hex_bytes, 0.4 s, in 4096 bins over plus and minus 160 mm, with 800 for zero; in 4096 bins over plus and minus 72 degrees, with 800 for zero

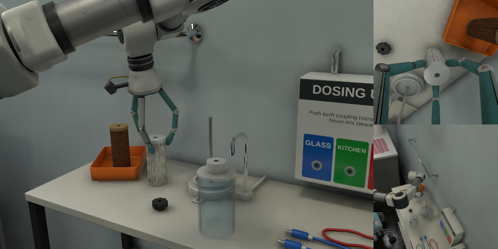R -90 347 1004, 10 98 15, 24 -17 96, 46, tips 0 -29 199, 26 15 199, -26 15 200. Base. Camera 456, -1 28 96, 100 3 0

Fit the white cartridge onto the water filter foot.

7F28356F68047FE815D6B8009007A16D675D77292E75276E800800800
